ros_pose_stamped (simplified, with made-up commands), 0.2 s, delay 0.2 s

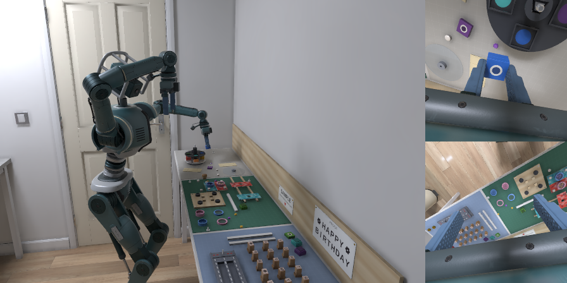R 330 -250 1314, 0 0 -100, 0 100 0, 110. L 398 509 934, 18 -16 -97, -25 95 -20, 31. Base. Camera 654 -1552 1551, -10 96 -27, 99 11 0
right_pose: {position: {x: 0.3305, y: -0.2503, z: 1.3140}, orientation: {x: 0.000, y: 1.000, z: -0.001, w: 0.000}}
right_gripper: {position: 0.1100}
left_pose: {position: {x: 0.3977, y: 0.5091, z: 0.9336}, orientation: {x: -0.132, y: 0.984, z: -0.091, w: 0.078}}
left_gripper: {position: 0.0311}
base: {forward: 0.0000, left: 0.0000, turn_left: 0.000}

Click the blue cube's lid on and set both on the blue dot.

right_pose: {position: {x: 0.3316, y: -0.2515, z: 1.3133}, orientation: {x: 0.000, y: 1.000, z: 0.000, w: 0.000}}
left_pose: {position: {x: 0.3985, y: 0.5081, z: 0.9335}, orientation: {x: -0.132, y: 0.984, z: -0.089, w: 0.077}}
left_gripper: {position: 0.0004}
base: {forward: -0.0055, left: 0.0068, turn_left: 0.023}
